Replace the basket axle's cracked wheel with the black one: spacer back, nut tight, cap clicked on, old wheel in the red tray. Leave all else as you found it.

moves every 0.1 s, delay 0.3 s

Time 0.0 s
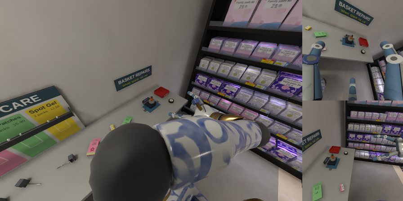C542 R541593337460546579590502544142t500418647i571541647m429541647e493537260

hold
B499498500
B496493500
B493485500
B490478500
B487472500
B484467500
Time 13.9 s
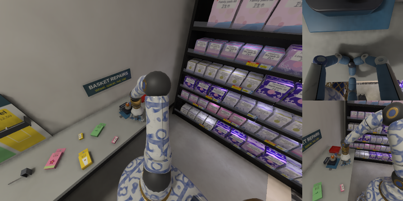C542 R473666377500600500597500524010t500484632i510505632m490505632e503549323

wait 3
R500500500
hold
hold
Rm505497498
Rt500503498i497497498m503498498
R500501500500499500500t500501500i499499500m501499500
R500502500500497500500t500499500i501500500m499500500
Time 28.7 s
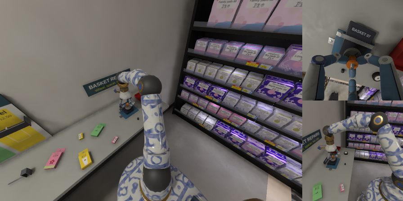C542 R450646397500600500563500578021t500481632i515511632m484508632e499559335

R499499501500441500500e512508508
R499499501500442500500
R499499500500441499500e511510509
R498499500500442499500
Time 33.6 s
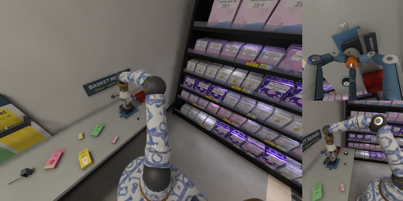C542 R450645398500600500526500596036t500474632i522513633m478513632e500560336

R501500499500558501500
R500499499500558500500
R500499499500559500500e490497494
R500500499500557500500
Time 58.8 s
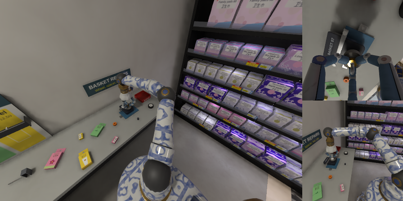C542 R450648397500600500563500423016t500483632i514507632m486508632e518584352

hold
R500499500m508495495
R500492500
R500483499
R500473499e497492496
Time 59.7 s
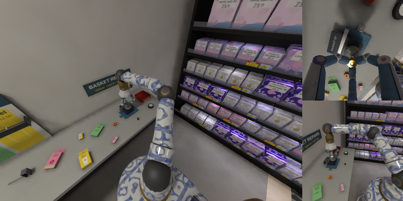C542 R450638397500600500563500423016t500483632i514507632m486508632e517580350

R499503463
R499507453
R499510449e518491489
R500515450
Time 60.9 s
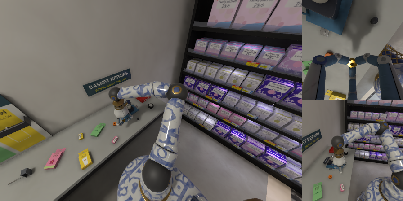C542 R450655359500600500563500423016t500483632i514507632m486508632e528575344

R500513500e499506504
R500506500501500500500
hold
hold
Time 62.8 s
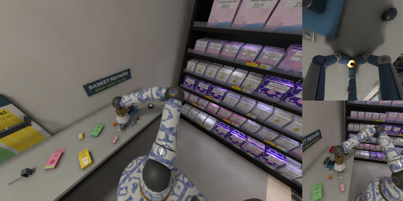C542 R450666359500600500562500421017t500482632i514507631m486508631e527579347

R500500500500503500500t500489503i510507502m490506502
R500498500500503500500t500482504i517511504m483510504
R500487500t500477509i523515510m476514511
R500473500t500472513i527517514m476514514
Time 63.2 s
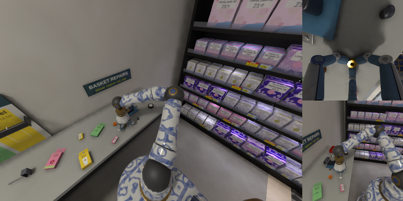C542 R450666359500600500558500418022t500479631i516508631m484509631e527578347

R500459500t500485510i515509511m484509511e504485489
R501452500500499500500t500498505i503501505m497502505e504485488
R500452504500498500500t500506501i495497501m504498501e502486489
R500457509499498500500t500505500i495497500e499489492
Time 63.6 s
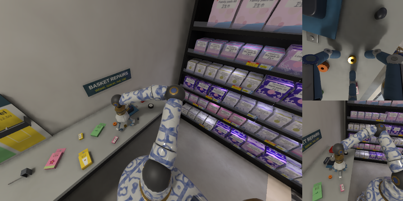C542 R450658359500600501556501417083t500450643i544526644m457524644e528574344

R500466519499498499500t500501500e496495498
R501474529500498499500
R501482539500498500500
R501488547500497500500
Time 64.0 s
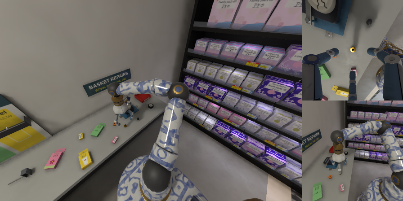C542 R450639362499600500558501418079t500454646i542524646m458524646e528569340

R501492551
R500495550501498500500
R501498540501498500500
R501503529
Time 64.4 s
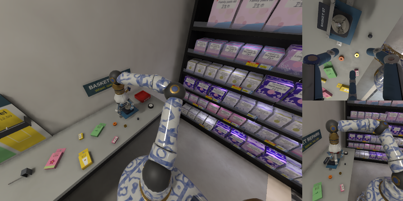C542 R450632380500600499561500421078t500453646i541524647m459524646e522573345

R500513518501499500500e494513509
R499523510501499500500
R500531505
R500533501
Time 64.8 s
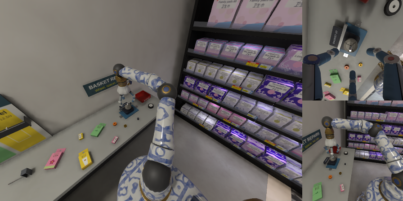C542 R450632395500600500562500422078t500453646i541524647m459524646e517578349

R500527500
R500517500
R500508500500499500500
hold
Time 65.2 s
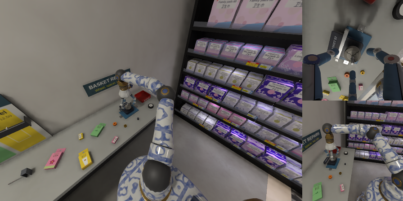C542 R450645397500600500563500422078t500453646i541524647m459524646e518583351

hold
hold
Rt500518500i487492500m513493501
hold
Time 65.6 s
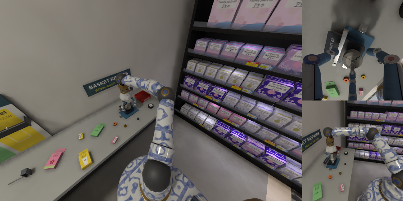C542 R450648397500600500564500423078t500453646i541524647m459524646e518584352

Rt500514500i487492500m513493500
Rt500506500i492496500m508495500
Rt500507499m506496499
Rt500509498i493496499m509494498
Rt500511497i490495498m512492497
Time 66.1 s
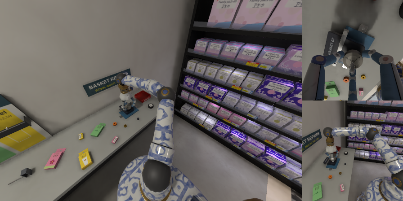C542 R450648397500600500564500423049t500469647i528516647m471517647e518584352

Rt500512497i488493497m515490496
Rt500513496i486492496m517489494
Rt500514495i484491494m518489493
Rt500515494i482490493m518488493
hold
R501499499
R501492499
R500483499e499496498
R500468499e497491496
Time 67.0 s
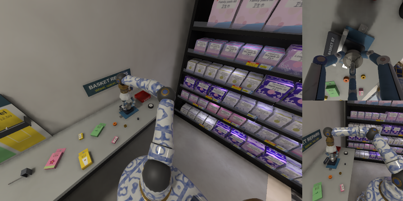C542 R450648397500600500564500423046t500470647i527515648m472516648e518584352

R500458499
R501460501
R503471503501501500500
R505483508504502501500
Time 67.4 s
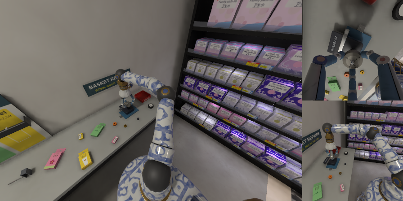C542 R450636397500600500564500423046t500470647i526515648m472515648e517580350

R508491513508504503500
R512497521511506505500
R516500527514508506500e523499494
R518502530516508506500e525500493
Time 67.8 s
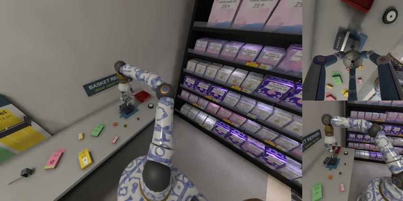C542 R452628401498600506561506421046t500470647i526515648m472516648e518575347

R518503531516508506500e524500492
R518505530516508506500e523500492
R518508531515509506500e520503495
R520513536507510504500
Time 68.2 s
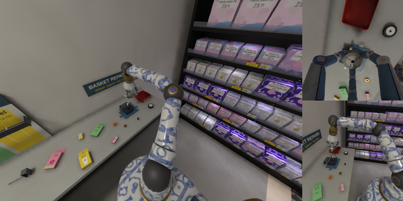C542 R459628414491596528550528418046t500470647i526515648m472516648e527575345

R522518541499510502500
R523522543495511501500
R523524541493511501500
R520524538493510501500e473531521
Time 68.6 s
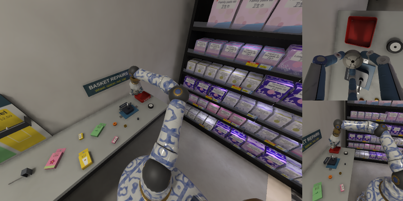C542 R467634429491592539537539416046t500470647i526515648m472516648e530579346

R517523533494508501500
R512516522497506500500
R506509512499503499500
R502503505
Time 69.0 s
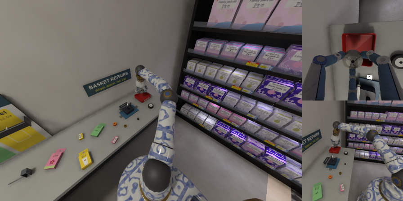C542 R476644445494595530524531408046t500470647i526515648m472516648e519591355

R501501502500501500500
hold
hold
hold
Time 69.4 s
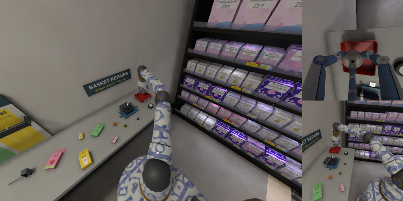C542 R478646448495596529521529407046t500470647i526515648m472516648e515594356

hold
R498510499500502501500
R497521499500504502500
R498527500500503501500
R500525500500502500500
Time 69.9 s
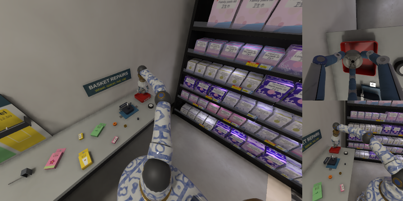C542 R477648448495596529519530406046t500470647i526515648m472516648e515595356

R500519500
R500512500
R500505500
hold
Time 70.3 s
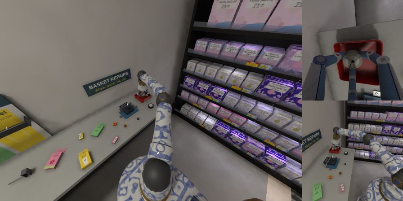C542 R477658448496596529516530406046t500470647i526515648m472516648e517598357

hold
Rt500488499i508504500m494504500
Rt500481499i513507500m490506500
Rt500481499i513508500m487508500
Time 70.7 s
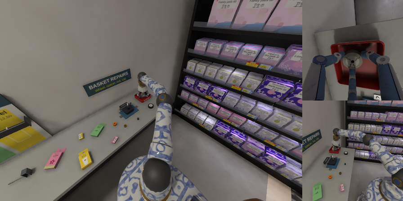C542 R477659448495596529516530406046t500470647i526515647m472515648e517599357

R500500500t500491500i508505500m493504500
Rt500504500i499500499m500501499
Rt500508501i494497500m506498499
Rm510496498
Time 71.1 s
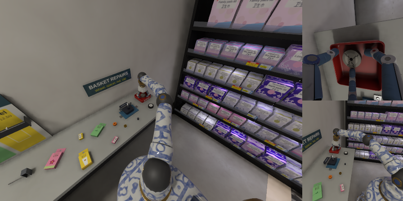C542 R477659448495596529516530406075t500451646i538522647m462521648e517599357

Rt500504500i497499500m504498499
Ri500500499m499500500
hold
Rt500501500i502501500
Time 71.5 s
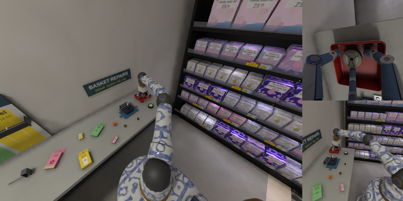C542 R477660448495596529516530406060t500459647i533519647m469518646e518599357

hold
R500497500t500495500i506503500m494504500
R500485499t500494500
R500472498e498492498
R501465496i502501500m498501500
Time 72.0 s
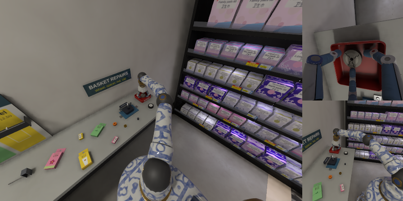C542 R477660448495596529516530406063t500460646i534520647m466519647e517599357

R504466493499500500500
R509473485497500500500
R514482476494500499500
R520492466492500499500
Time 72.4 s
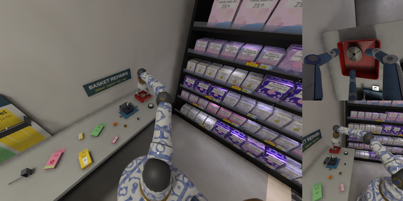C542 R477648447495595529516530406074t500455646i539522646m461523647e517593356

R524499458490500498500e535487484
R527503453489500498500e538490482
R526505454489500498500e534492482
R522511461490500499500
